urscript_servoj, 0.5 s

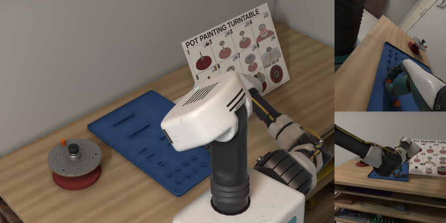R joints 25 55 79 90 -95 -77, 438 -475 772, 0 0 -100, 28 96 0, 5, tips 16 35 124, 24 55 125, 6 56 126, -10 40 61, -21 40 54. Torso joints 245. Base. Camera -356 542 1930, 56 -56 -62, -71 -71 0
servoj([0.4434, 0.9680, 1.3816, 1.5637, -1.6632, -1.3471])
rq_move(242)
set_thumb([0.016, 0.035, 0.124])
set_index([0.024, 0.055, 0.125])
set_middle([0.006, 0.056, 0.126])
set_ring([-0.010, 0.040, 0.061])
set_little([-0.021, 0.040, 0.054])
set_torso([0.245])
set_base([0.000, 0.000, 0.0000])

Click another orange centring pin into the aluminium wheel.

servoj([0.4563, 1.0491, 1.4583, 1.6489, -1.6749, -1.2475])
rq_move(255)
set_thumb([0.016, 0.047, 0.120])
set_index([0.023, 0.050, 0.123])
set_middle([0.006, 0.048, 0.122])
set_ring([-0.010, 0.041, 0.057])
set_little([-0.021, 0.041, 0.052])
set_base([0.000, 0.000, 0.0002])
